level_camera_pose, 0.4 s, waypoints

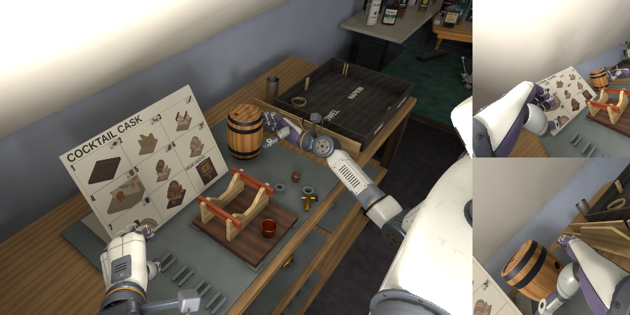R 79 732 961, -98 18 1, 1 0 100, 96, tips 15 -34 109, 21 127 110, 4 127 111, -12 128 107, -30 123 86. L -158 583 400, 10 76 64, 35 57 -74, 28, tips 15 -25 124, 21 -69 125, 4 -68 125, -13 -69 122, -28 -71 109. Camera 1653, 0 66 75, 100 0 0
R520683490402518501501500600096t500500500i500500500m500500500r500500500l500500500 L461646350510576564535557426028t500500500i500500500m500500500r500500500l500500500

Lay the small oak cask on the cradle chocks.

R509685491401517501501500600096l500501500 L460646350510576564535557426028t501501500
